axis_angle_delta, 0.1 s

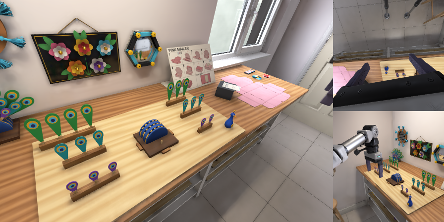R 450 -220 348, 0 0 -100, 0 100 0, 110. Base. Camera 515 387 527, 54 -60 -59, -70 -71 8

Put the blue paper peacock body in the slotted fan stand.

position: 0.2 0.1 -0.1; rotation: -0.27 0.96 0.00 0.2
base: 2.9 0.9 -1.0
